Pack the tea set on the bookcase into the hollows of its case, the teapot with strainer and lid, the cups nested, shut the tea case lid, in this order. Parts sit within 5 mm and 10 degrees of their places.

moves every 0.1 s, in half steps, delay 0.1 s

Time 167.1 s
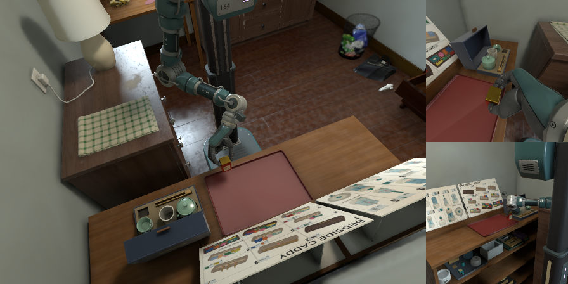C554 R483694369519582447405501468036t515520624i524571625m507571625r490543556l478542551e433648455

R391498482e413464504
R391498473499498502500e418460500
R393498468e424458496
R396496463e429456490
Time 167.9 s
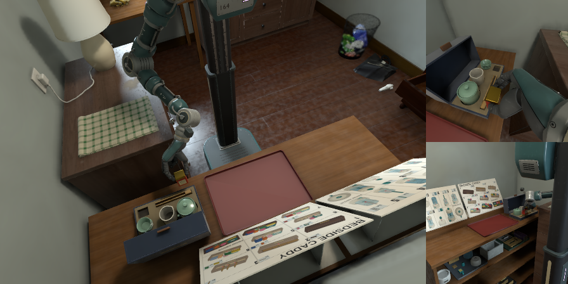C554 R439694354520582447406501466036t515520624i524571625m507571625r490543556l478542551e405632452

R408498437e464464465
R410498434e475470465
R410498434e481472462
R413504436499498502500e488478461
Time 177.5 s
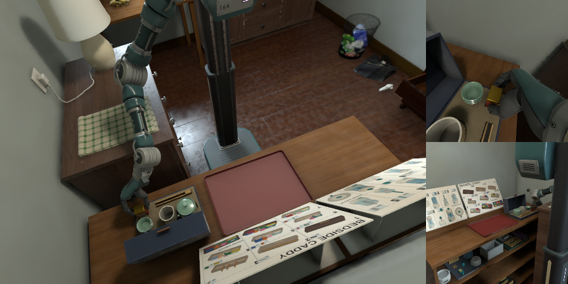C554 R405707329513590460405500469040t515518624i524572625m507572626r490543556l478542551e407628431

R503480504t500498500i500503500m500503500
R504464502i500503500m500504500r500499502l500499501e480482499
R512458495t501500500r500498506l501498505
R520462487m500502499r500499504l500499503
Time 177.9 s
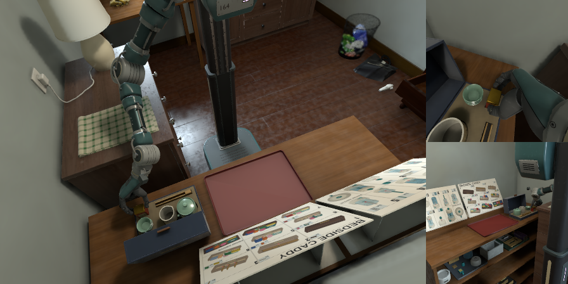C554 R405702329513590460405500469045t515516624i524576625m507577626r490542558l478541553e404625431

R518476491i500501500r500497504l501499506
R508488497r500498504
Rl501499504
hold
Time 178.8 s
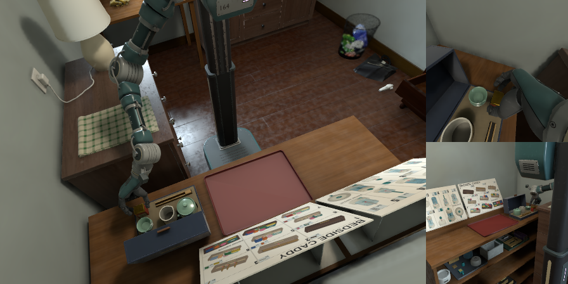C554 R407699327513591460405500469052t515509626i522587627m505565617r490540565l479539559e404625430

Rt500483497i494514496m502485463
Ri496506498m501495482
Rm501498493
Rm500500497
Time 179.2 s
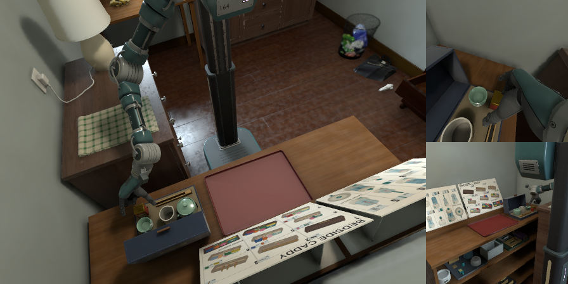C554 R407699327513591460405500469070t515489623i516605624m506543578r490540566l479539559e404625430

Rt500504501i500499500
R507484499t500512502i500494502
R513464495t500516501i500489501
R528446485498498499500t500513500i500485501
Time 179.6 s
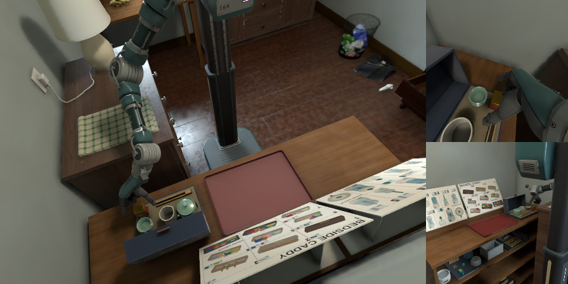C554 R408697327513591460405500469062t515496625i515602625m506543575r490540566l479539559e404624430

R544438473t500510500i500488500
R560432460t500506500i500489500e513494464
R569432454498498499500t500506500i500498500
R570434452t501517499i501488500m500500498r500500498l500500499
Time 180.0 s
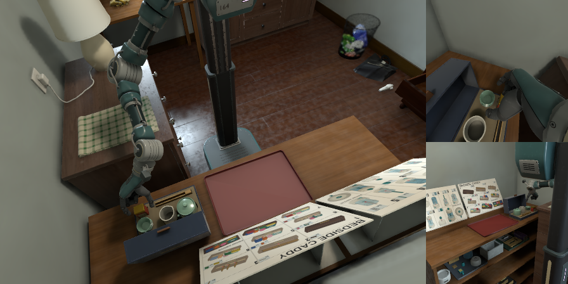C554 R417685320514590459405500468041t515509625i515585626m506543575r490540566l479539559e406623424

R571436455499498497500t500502500i500497500m500500499r499500500l500500501
R568438455497498496500t500507499i500490499r500500499l501500500
R565444458t499495500i499501500m500500501r500500501l500500501
R552462465
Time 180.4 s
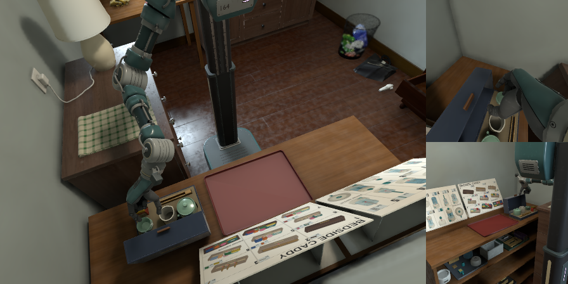C554 R432672310517589458406502466028t515517624i515577625m506543574r490540565l479539559e414625415

R539480475498498499500i500504500
R524496487
hold
hold
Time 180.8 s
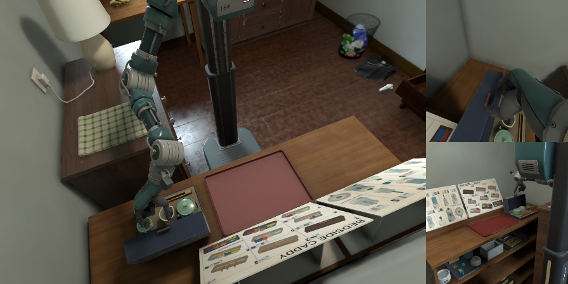C554 R439669305517589458406502465034t515513624i515581625m506544574r490540566l478539560e419625411

hold
R504510497
R505522494
R506530492499500502500e516502490
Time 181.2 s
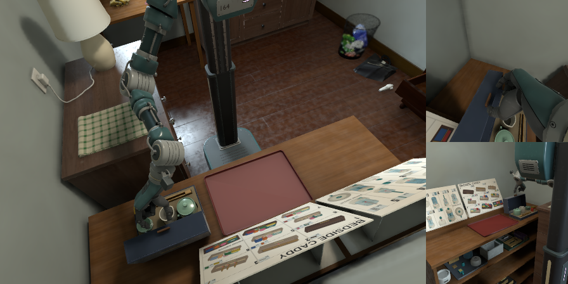C554 R439670305517589458406502465034t515513624i515581625m506544574r490540566l478539560e420626411

R506528492e514500489
R506526492
R505522494500500500500
R504512497
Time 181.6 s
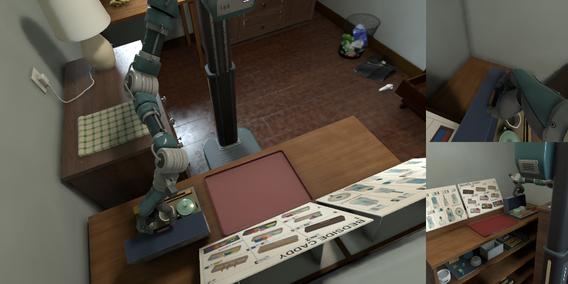C554 R440676302517589458406501465034t515513624i515581625m506544574r490540566l478539560e423626409

hold
hold
hold
Rt500506500i500495500
hold
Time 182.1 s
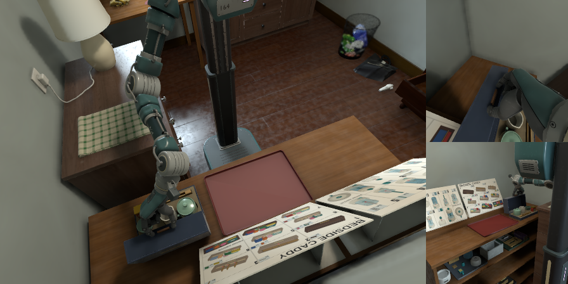C554 R440677302517589458406501465032t515514624i515580625m506544574r490540566l478539560e423626409

Ri500495500
Rt500504500i500496500
Rt500499500i500495500
hold
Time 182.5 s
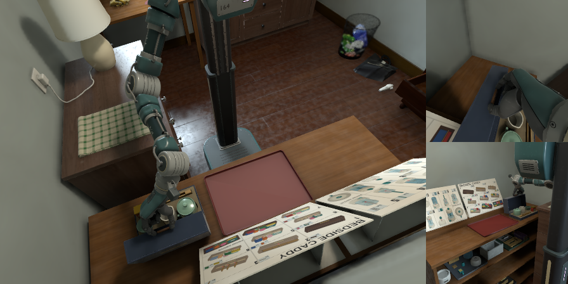C554 R440677302517589458406501465025t515519624i515574625m506544574r490540566l478539560e423626409

Ri500496500
Ri500496500
Ri500496500
Rt500504500i500498500l501500499
Rt501508499i501494499m500500498r500500498l501500498
Rt501512498i501489497m500500497r500500497l501500497
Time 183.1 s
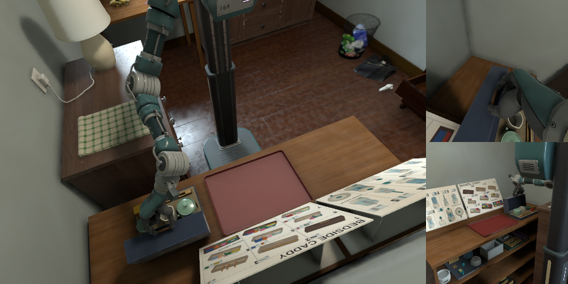C554 R440677302517589458406501465023t515519624i515571626m506543574r490540566l479539559e423626409

Rm500500497r500500497
Rt501512498i501488497m500500497r500500497l501500497
Rm500500497r500500497
Rm500500497r500500497l500500498
Rm500500497r500500497l500500498
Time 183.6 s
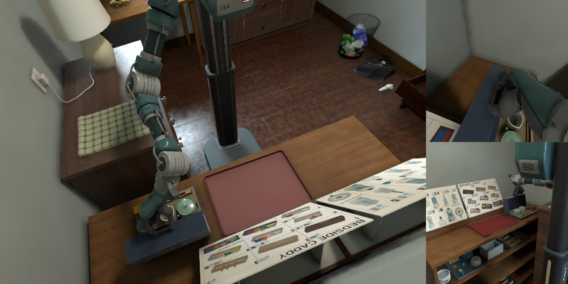C554 R440677302517589458406501465022t515520624i515570625m506544569r490540561l479539555e423626409

R497496516
R491492538m500500497r500501497l500501498
R482490560
R478494574m500500497l500501498
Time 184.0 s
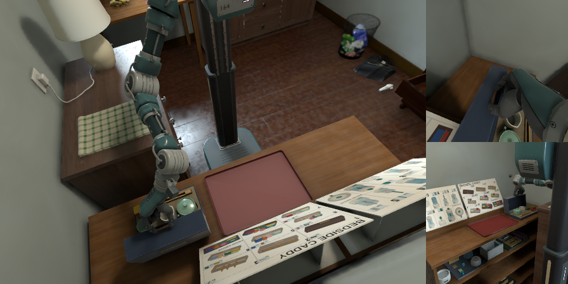C554 R439676306517589458406501465022t515520624i515570625m506544566r490540558l479540553e418627414

R476500577
R476508577m500501498r499501499l500501499e443488552
R477516575502498501500
R478524574
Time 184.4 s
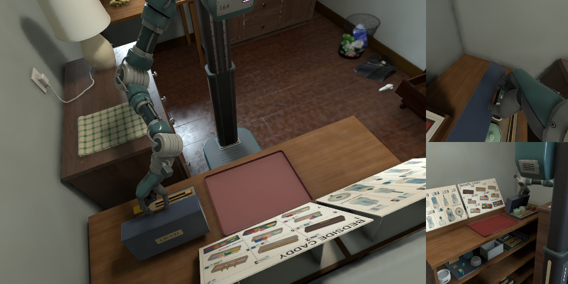C554 R434677319517589458406501465022t515520624i515570625m506544563r490541557l478541551e410626422

R477532571504500500500r500502499
R478538567506500501500
R481546562507500504500
R484552557507500504500
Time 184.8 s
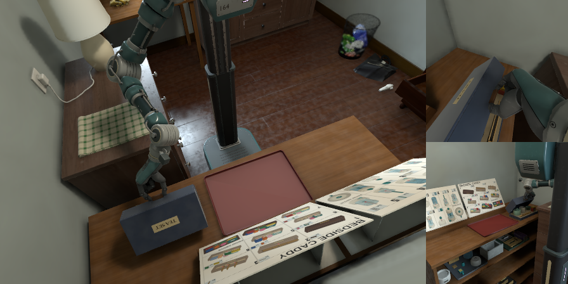C554 R428685335516590461406501465022t515520624i515570625m506545563r490543556l478541551e401624434

R484558550507500504500e494500522
R488560543508500502500
R491556533508500502500
R494552526507500504500t500510498
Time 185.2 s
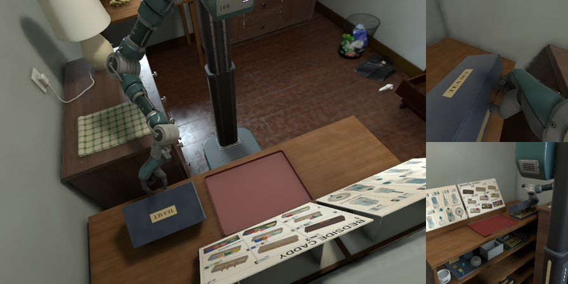C554 R424697344514593465406501465022t515521624i515571625m506545563r490543556l478541551e401625438

R495544520505500503500
R497538514504500502500
R498532513504500502500
R500528509504500502500
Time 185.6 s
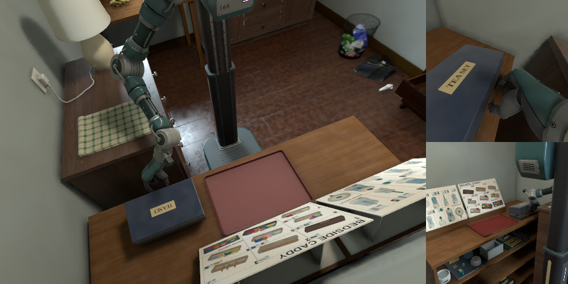C554 R423706347513594468406501465022t515520624i515571625m506545563r490543556l478541551e404628440

R501522507504500502500
R501520507
R500512504502500501500
R500506504
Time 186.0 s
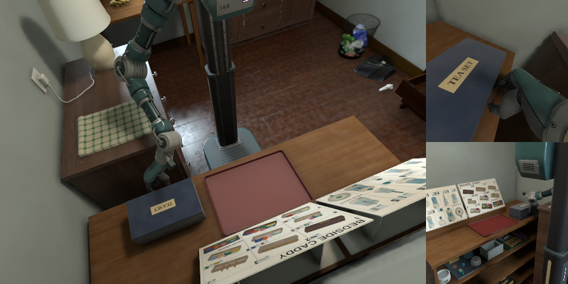C554 R423710348513594470406501465022t515520624i515571625m506545563r490543556l478541551e406630440

R501500503
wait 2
Rt500505499i501494499
R501500503t500501500i500500501
Rt500499500i500501500
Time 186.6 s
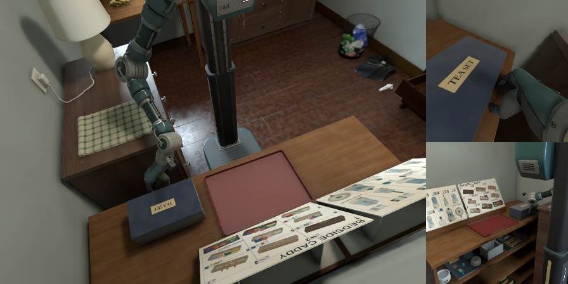C554 R423711348512595470406501465023t515520624i515571625m506545563r490543556l478541551e406630439

R501496503t500498500i500501500
Rt500498500i500502499
R500492504t500497500i500502500
R496482518t500495500i500507500m500499504r500499504l500500502e479482506
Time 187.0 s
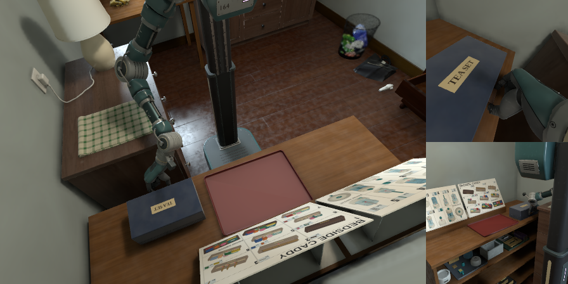C554 R423711349512595470406501465026t515518624i515573625m506545563r490543556l478541551e406630440

R489464532m500498507l500499503
R488434539m500499508r500498507l501498506
R490410535m500500506
R494394526m500501504r500501503l500500503e440432509
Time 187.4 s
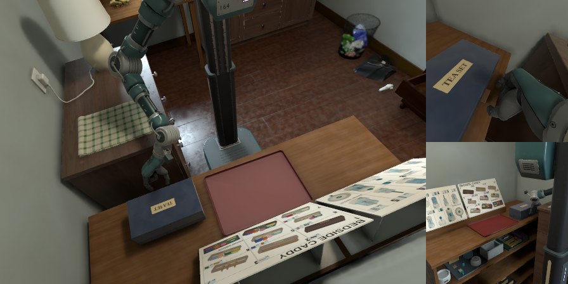C554 R421701355512595470406501465033t515514624i515580625m506543570r490541562l478540556e396621444

R497392521r500500502l500500502e445426500
R497406514m500500502r500500502l500500502
R498428513
R500460509r500499501
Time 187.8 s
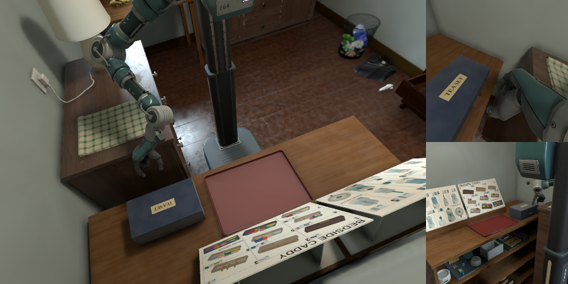C554 R419682358512595470406501465033t515513624i515580625m506543574r490541565l478539559e387609444

Rr500499501
hold
hold
R502498501
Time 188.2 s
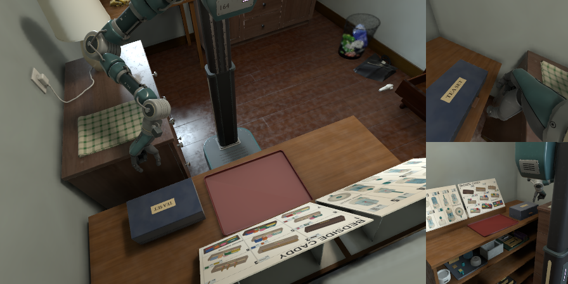C554 R419678359512595470406501465033t515513624i515580625m506543574r490540566l478539559e387607444

hold
hold
hold
hold
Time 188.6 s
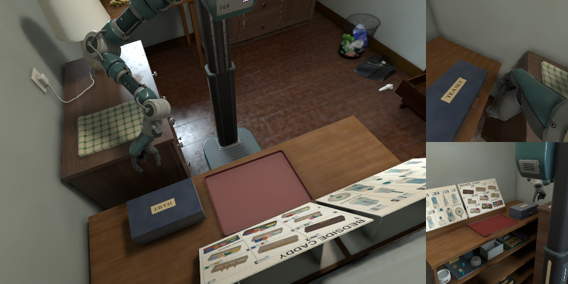C554 R419678359512595470406501465033t515513624i515580625m506543574r490540566l478539559e387607444

hold
hold
hold
hold
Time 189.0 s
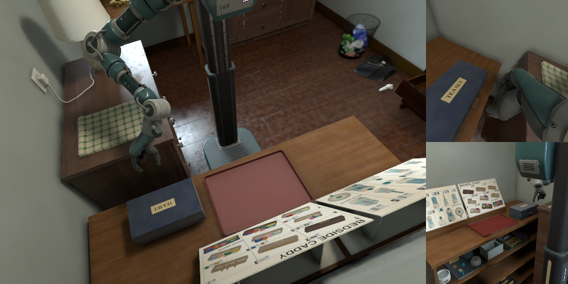C554 R419678359512595470406501465033t515513624i515580625m506543574r490540566l478539559e387607444

done
